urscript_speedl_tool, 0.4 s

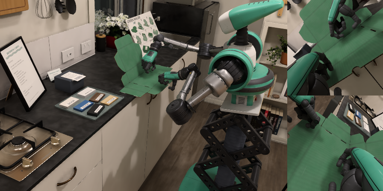R 81 707 1684, 1 100 0, -55 1 -84, 24, tips 17 20 106, 17 74 107, 6 44 74, -10 40 66, -22 39 59. L 165 728 1531, -31 94 15, 85 34 -41, 26, tips 16 -18 107, 16 -75 107, 6 -44 74, -10 -40 66, -21 -39 60. Base. Camera 1631, 3 46 89, 100 -6 0

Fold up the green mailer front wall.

speedl(in_tool([0.000, 0.000, 0.034, 0.00, 0.00, 0.00]), a=5) # right
rq_move(192) # right
set_thumb([0.000, 0.000, 0.000]) # right
set_index([0.000, 0.000, 0.000]) # right
set_middle([0.000, 0.000, 0.000]) # right
set_ring([0.000, 0.000, 0.000]) # right
set_little([0.000, 0.000, 0.000]) # right
speedl(in_tool([0.001, 0.012, 0.025, 0.13, 0.00, 0.02]), a=5) # left
rq_move(183) # left
set_thumb([0.000, 0.000, 0.000]) # left
set_index([0.000, 0.000, 0.000]) # left
set_middle([0.000, 0.000, 0.000]) # left
set_ring([0.000, 0.000, 0.000]) # left
set_little([0.000, 0.000, 0.000]) # left
set_base([0.000, 0.000, 0.000])
